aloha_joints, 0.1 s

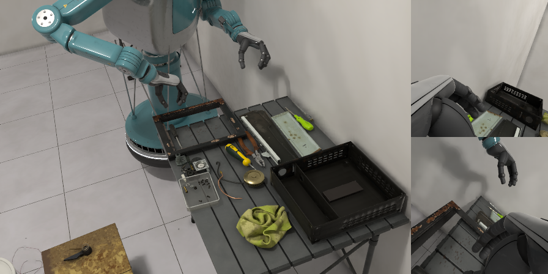R joints -50 42 36 130 83 -47 -54, 274 -362 145, 1 2 -100, 72 69 2, 30, tips 15 24 125, 21 69 126, 4 69 125. L joints 18 0 -48 105 -18 -37 83, 476 -136 197, 20 -83 -53, -98 -17 -11, 46, tips 15 -16 124, 21 -77 125, 4 -77 125. Torso joints 128. Camera 947 -1327 906, -39 68 -62, 90 43 -10
[0.315, 0.005, -0.841, 1.836, -0.316, -0.654, 1.454, 0.48, 0.015, -0.016, 0.124, 0.021, -0.077, 0.125, 0.004, -0.077, 0.125, -0.869, 0.740, 0.630, 2.276, 1.449, -0.820, -0.940, 0.32, 0.015, 0.024, 0.125, 0.021, 0.069, 0.126, 0.004, 0.069, 0.125, 0.128]

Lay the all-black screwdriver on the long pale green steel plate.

[0.315, 0.005, -0.846, 1.875, -0.332, -0.668, 1.442, 0.48, 0.015, -0.016, 0.124, 0.021, -0.077, 0.125, 0.004, -0.077, 0.125, -0.876, 0.706, 0.660, 2.297, 1.468, -0.825, -0.974, 0.31, 0.015, 0.024, 0.125, 0.021, 0.069, 0.126, 0.004, 0.069, 0.125, 0.104]
